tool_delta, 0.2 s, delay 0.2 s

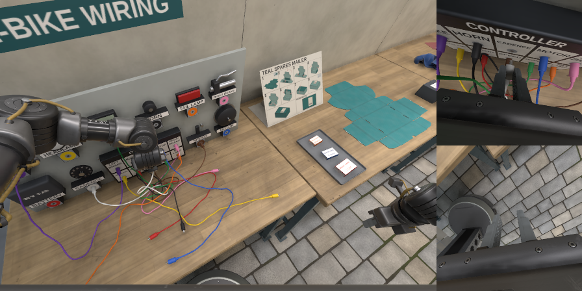R 489 642 195, -1 100 10, 99 0 10, 28. L -274 669 444, -28 85 45, 88 5 47, 13. Base. Head 0 52. Camera 1595, 0 78 62, 100 0 0

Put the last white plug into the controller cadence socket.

R500500500 L505499508500501499487 B500500500
